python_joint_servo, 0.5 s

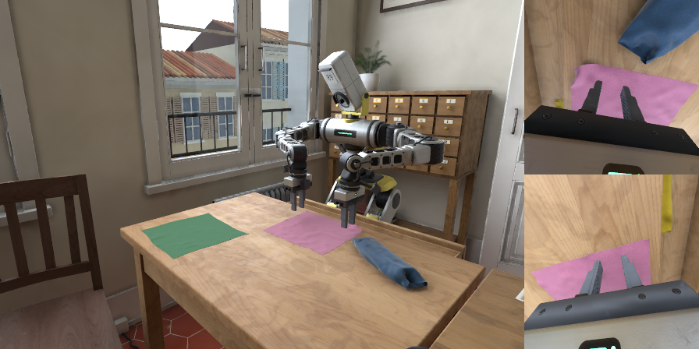R joints 85 -7 -89 50 86 -89 -32, 509 68 786, -2 0 -100, -100 0 2, 34. L joints 86 49 -91 82 89 -86 -56, 509 293 785, -1 -1 -100, 100 0 -1, 34. Torso joints 275. Base. Camera 1414 860 1210, -65 -72 -24, -74 67 -1
right.servo_j([1.490, -0.130, -1.553, 0.877, 1.501, -1.552, -0.566])
right.gripper.move(0.034)
left.servo_j([1.506, 0.859, -1.587, 1.439, 1.546, -1.504, -0.986])
left.gripper.move(0.034)
torso.move(0.275)
base.move(0.000, 0.000, 0.000)

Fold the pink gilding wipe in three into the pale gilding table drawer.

right.servo_j([1.481, -0.177, -1.555, 0.789, 1.490, -1.536, -0.607])
left.servo_j([1.498, 0.854, -1.587, 1.401, 1.538, -1.494, -1.017])
